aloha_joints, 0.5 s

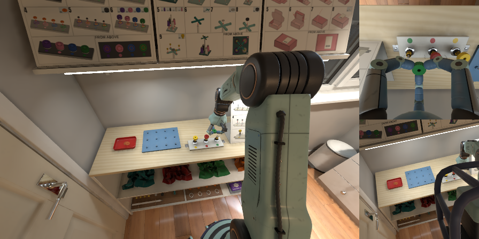R joints 28 24 102 5 47 -75, 427 -229 102, 1 0 -100, 73 69 1, 22, tips 0 -19 132, 17 9 132, -17 9 132. Torso joints 288. Base. Head -25 42. Camera 47 174 666, 67 -31 -67, -42 -91 0
[0.490, 0.420, 1.782, 0.089, 0.827, -1.301, 0.16, 0.000, -0.019, 0.132, 0.017, 0.009, 0.132, -0.017, 0.009, 0.132, 0.288, 0.000, 0.000, 0.000, -0.435, 0.732]

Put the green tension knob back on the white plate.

[0.539, 0.458, 1.779, 0.090, 0.793, -1.352, 0.05, 0.000, -0.017, 0.131, 0.012, 0.007, 0.130, -0.012, 0.007, 0.130, 0.288, 0.000, 0.000, 0.000, -0.435, 0.732]
